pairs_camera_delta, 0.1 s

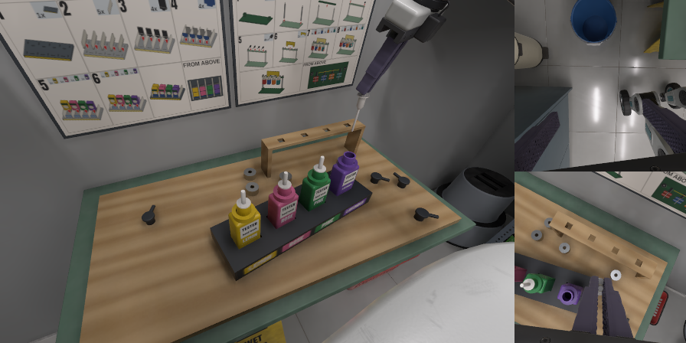R 239 -188 522, -20 54 82, 75 -45 48, 7. L -400 386 181, 0 75 67, 85 -35 39, 128. Base. Head -32 42. Camera 507, 0 -75 -67

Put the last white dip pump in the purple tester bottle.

R: position x=-15 y=+27 z=-39 rotation rx=-0.9 ry=-0.3 rz=+0.0 grip=-7 | base forward=+0 left=+0 turn_left=+0.0
